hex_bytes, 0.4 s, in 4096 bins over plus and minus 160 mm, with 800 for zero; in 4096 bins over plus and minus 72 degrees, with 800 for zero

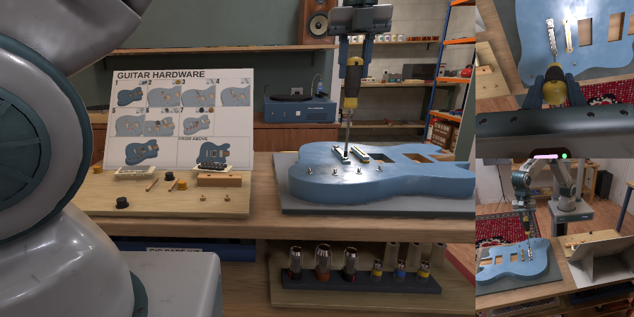R 239 18 612, 1 100 0, 99 -1 -14, 31. Camera 1134, -1 31 95, 100 2 0

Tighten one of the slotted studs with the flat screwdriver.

7F18178067FF8069E3CD6
